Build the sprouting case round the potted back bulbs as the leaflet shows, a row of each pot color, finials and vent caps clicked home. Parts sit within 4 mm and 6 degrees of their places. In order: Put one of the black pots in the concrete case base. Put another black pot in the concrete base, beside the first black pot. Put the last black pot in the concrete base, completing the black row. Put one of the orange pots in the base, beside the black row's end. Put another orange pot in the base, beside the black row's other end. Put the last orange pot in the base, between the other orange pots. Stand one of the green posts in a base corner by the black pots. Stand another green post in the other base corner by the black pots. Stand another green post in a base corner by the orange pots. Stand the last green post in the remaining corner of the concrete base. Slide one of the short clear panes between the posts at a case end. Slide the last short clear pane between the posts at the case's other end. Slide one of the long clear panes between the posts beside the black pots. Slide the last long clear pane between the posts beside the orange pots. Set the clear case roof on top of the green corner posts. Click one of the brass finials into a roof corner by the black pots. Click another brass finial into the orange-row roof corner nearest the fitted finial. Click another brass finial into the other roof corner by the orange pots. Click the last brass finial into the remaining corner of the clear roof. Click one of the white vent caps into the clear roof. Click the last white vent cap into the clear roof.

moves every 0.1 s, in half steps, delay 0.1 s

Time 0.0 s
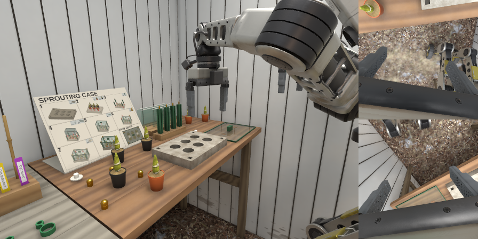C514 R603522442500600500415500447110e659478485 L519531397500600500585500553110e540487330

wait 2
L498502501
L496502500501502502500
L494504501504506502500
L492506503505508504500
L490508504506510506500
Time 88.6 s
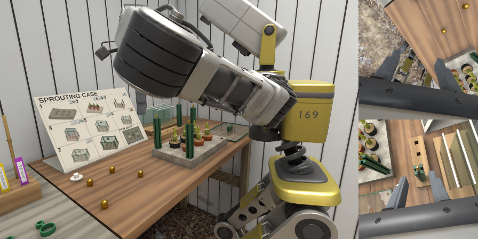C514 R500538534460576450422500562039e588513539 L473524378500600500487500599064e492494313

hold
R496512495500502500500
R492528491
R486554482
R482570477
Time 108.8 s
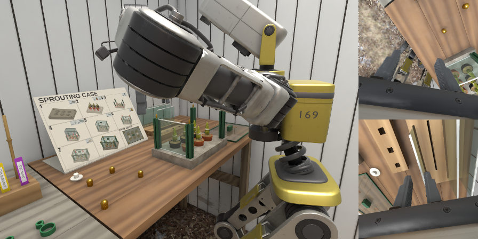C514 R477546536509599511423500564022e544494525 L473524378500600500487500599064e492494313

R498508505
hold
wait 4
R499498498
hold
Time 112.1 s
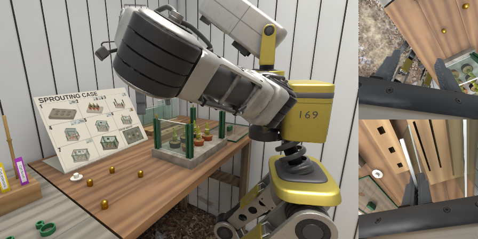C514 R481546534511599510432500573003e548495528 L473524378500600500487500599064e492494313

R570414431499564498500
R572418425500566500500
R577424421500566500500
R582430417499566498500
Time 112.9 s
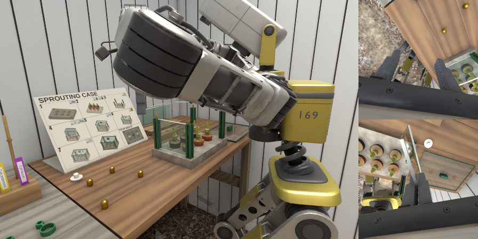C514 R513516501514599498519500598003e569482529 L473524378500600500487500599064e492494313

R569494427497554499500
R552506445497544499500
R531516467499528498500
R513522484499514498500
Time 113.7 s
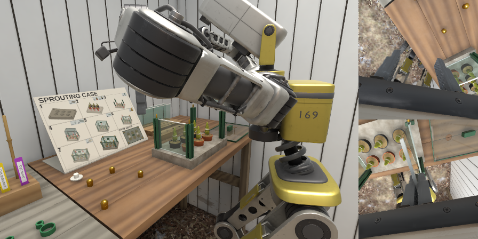C514 R530517484512599491561500579003e579481530 L473524378500600500487500599064e492494313

hold
R500502500
R500504500502500499500
R500508500
R500510500
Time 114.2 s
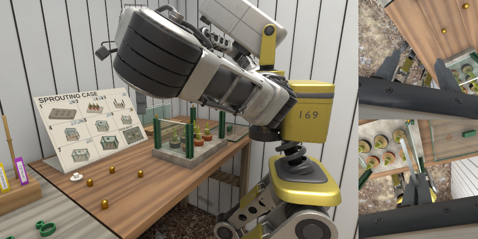C514 R530517484512599491561500579003e579482530 L473524378500600500487500599064e492494313

R500510500
R500508500
R500508500
R500510500
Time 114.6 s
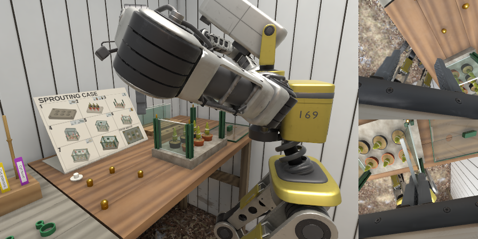C514 R530519484512599491561499579003e579482531 L473524378500600500487500599064e492494313

R500510500
R500510500
R500510500
R500510500
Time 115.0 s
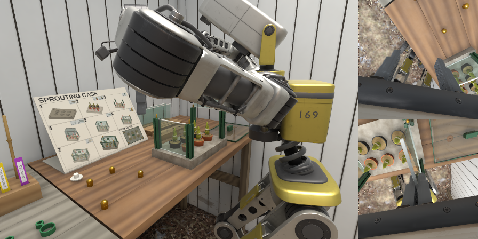C514 R530522484512599491561499579003e579483531 L473524378500600500487500599064e492494313

R500508500
R500504500
R500502500
hold
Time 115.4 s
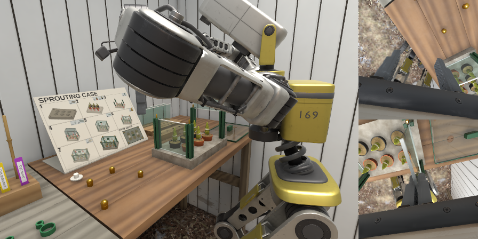C514 R530523484512599491561499579003e579484531 L473524378500600500487500599064e492494313

hold
hold
R500512500
R500528500e503506503
R500546500e505512507
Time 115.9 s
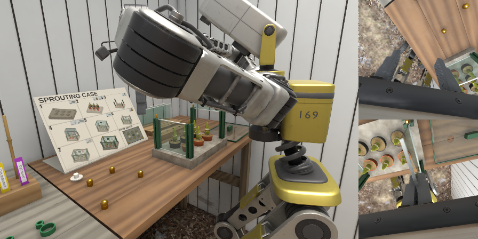C514 R530525484512599491561499579003e579485532 L473524378500600500487500599064e492494313

R500560500e502520510
R500568500e498526512
R500570500e498524510
R500570500e498524510
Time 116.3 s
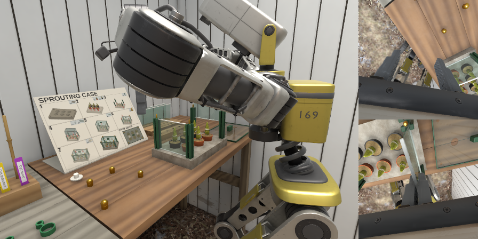C514 R530537484512599491561499579003e579488533 L473524378500600500487500599064e492494313

R500566500e498520510
R500552500e494518507
R500536500e494520507
R500524500e496518506
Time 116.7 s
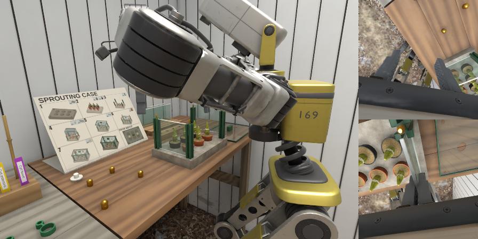C514 R530551484512599491561499579003e578493535 L473524378500600500487500599064e492494313

R500516500e498514505
R500508500
hold
hold
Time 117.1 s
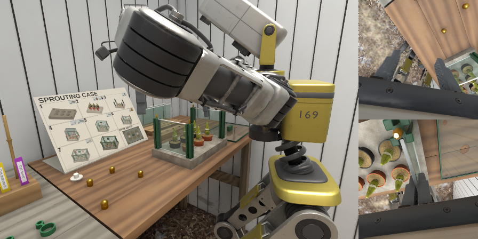C514 R530555484512599491561499579003e577496536 L473524378500600500487500599064e492494313

R500500500500500500512
hold
hold
hold
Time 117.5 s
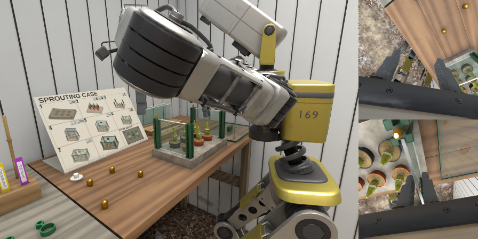C514 R530555484512599491561500579015e577496536 L473524378500600500487500599064e492494313

hold
hold
hold
hold
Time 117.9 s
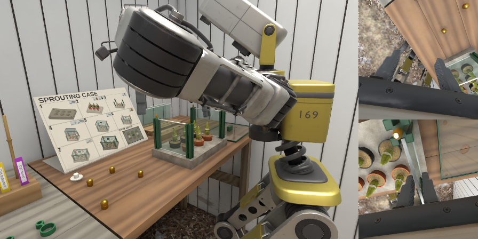C514 R530555484512599491561499579015e577496536 L473524378500600500487500599064e492494313

hold
R500494500 L500496500
R500482500e502484499 L500482500e502480499
R500466500e502468499 L500464500e502462499
R500452500e502458499 L500452500e501454502
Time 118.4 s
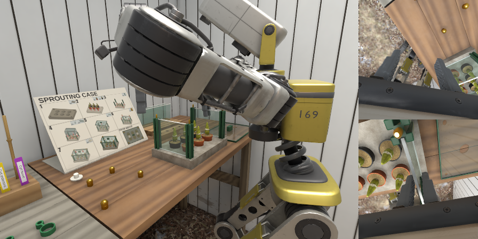C514 R530553484512599491561499579015e578495536 L473523378500600500486500599064e492492313

R500454500e500460500 L500456500e499460503
R500460500e500462500 L500460500e498462501
R500462500e500460500 L500462500e500460500
R500468500e500462500 L500468500e501462497
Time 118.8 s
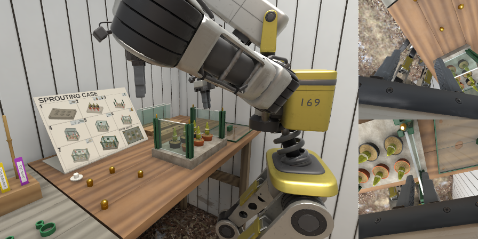C514 R530542484512599491561500579015e578484536 L473512378500600500487500599064e492481313

R500482500e498472501 L500482500e501474497
hold
hold
hold
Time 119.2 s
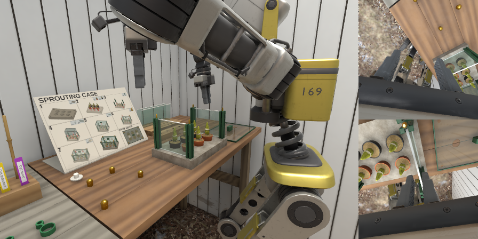C514 R530539484512599491561499579015e577480536 L473509378500600500487500599064e492478313

hold
hold
B504500500
B511500500
B515500500
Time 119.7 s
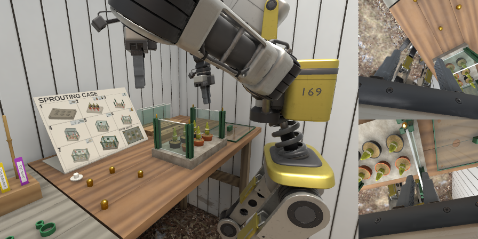C514 R529539484512599491561500579015e576480537 L473508378500600500487500599064e490478314

hold
hold
R506498498
hold
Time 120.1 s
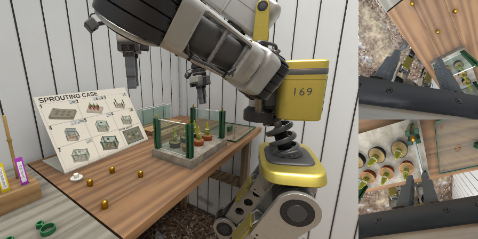C514 R526539485512599491561499579015e573480537 L469508380500600500487500599064e488478314

hold
hold
hold
hold
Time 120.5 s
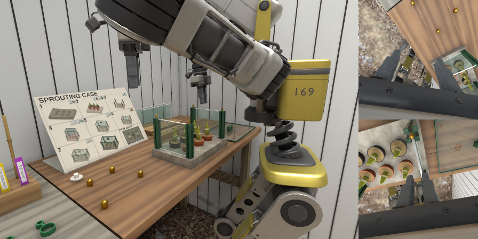C514 R526539485512599491561499579015e574480537 L469509380500600500487500599064e488478314

hold
R495492504500494500500
R488484514501486502500
R469482533501474502500
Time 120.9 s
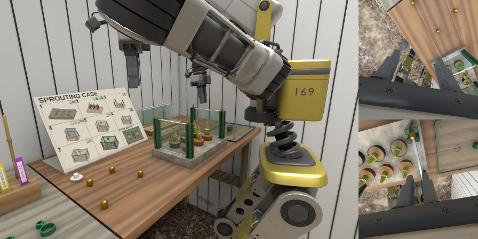C514 R525537486512599492557500582015e573480537 L469509380500600500487500599064e488478314

R449488553502462504500
R429498572502450504500
R417506586502442506500e465496495
R410510593502438506500e460496493
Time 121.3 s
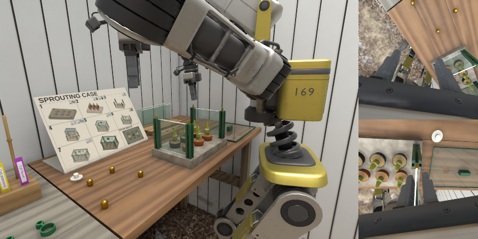C514 R513536498512599496531500595015e570480537 L469509380500600500487500599064e488478314

R406514595501438508500e456500493
R406514595501438508500e450504491
R406514595501438508504e447504488
R405514593499438507500
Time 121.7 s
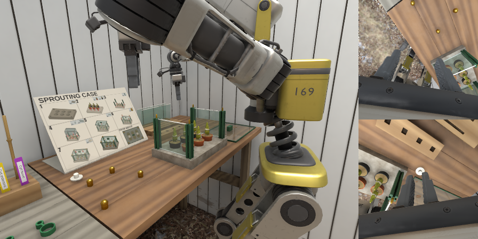C514 R493539518508600501486500599015e560479535 L469509380500600500487500599064e488478314

R407514592499438507503
R410516589499440507500
R414518583499442507500
R422520573499446507500
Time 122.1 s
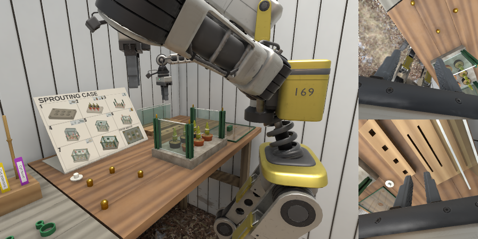C514 R474542538503600501444501583022e546483531 L469508380500600500487500599064e488478314

R435524563498454505500
R457526542500466504500
R475526522501480502503
R489516509501490502500
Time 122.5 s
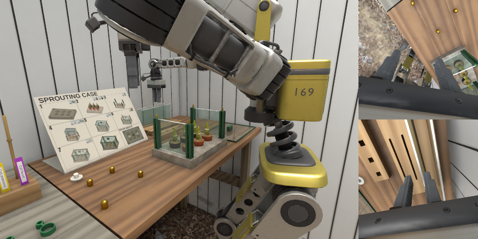C514 R462547549501600500422501563022e530490523 L469509380500600500487500599064e488478314

hold
hold
hold
hold
hold
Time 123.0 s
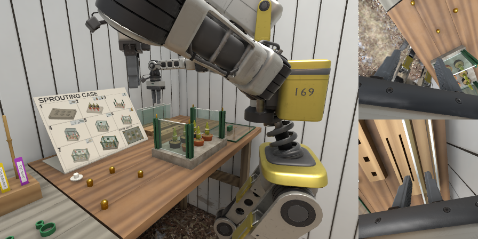C514 R462548549500600500421500561025e528492522 L469509380500600500487500599064e488478314

R499514503
R499530503
R498548501
R499558498
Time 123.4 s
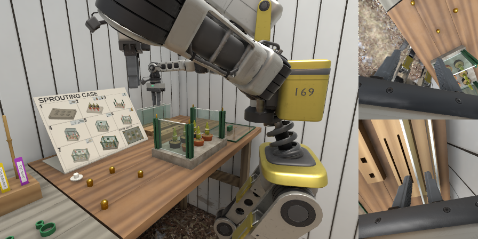C514 R461552550500600500421500561025e528493521 L469509380500600500487500599064e488478314

R500550500
R502534499
R500516500
R500506500
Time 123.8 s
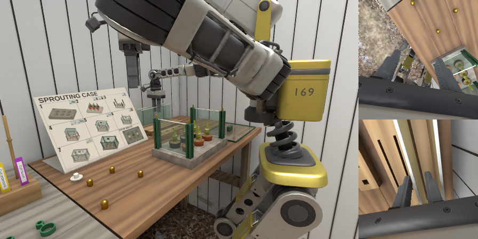C514 R461562549500600500421500561025e527498522 L469509380500600500487500599064e488478314

hold
R500500500500500500475
hold
hold
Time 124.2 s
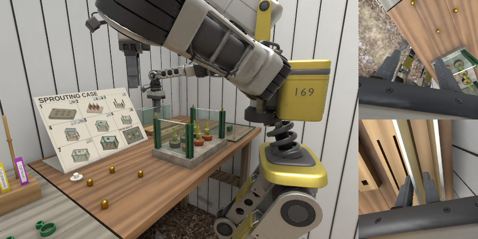C514 R461562550500600500421500561005e527498522 L469509380500600500487500599064e488478314

hold
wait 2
R501486497
R501470497
R504452494
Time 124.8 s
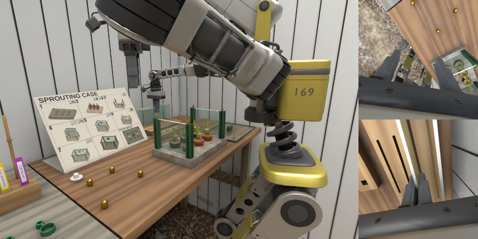C514 R461561550500600500421500561003e528498522 L469509380500600500487500599064e488478314

R507446486
R518440460e535452520
R528438434
R539438409
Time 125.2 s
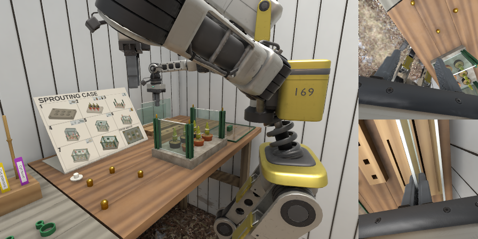C514 R464549544500600500421500561003e535488526 L469509380500600500487500599064e488478314

R544438394
R545440387
R547442386
R547442386
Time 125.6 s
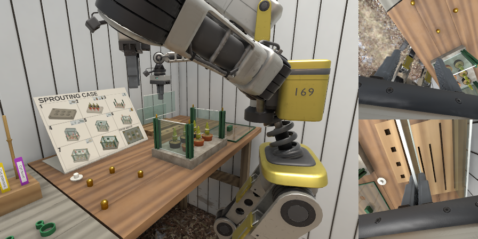C514 R472538525500600500421499561003e544481530 L469509380500600500487500599064e488478314

R547442386e517460493
R546442384
R546444384
R546446384
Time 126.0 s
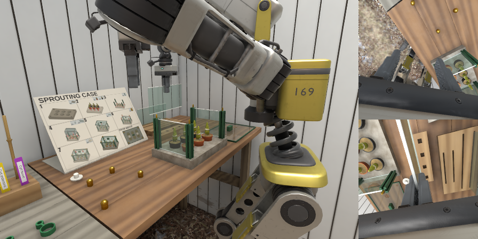C514 R483524497500600500421500561003e548471528 L469509380500600500487500599064e488478314

R545448387
R540462400e487460471
R531480419e488468472
R518500451
